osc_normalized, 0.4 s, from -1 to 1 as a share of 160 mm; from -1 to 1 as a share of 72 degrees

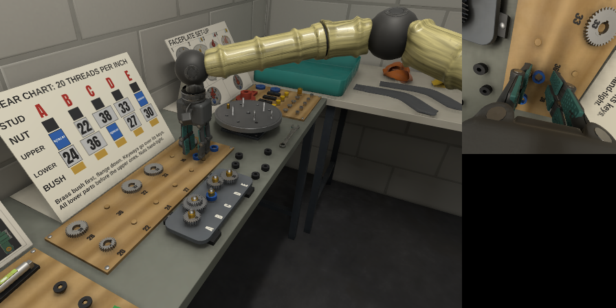R 907 -162 36, 0 0 -100, 98 20 0, 38. Camera 356 402 509, 51 -67 -53, -79 -61 1

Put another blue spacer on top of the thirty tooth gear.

[-0.001, 0.000, -0.074, 0.000, 0.000, 0.000, 0.33]
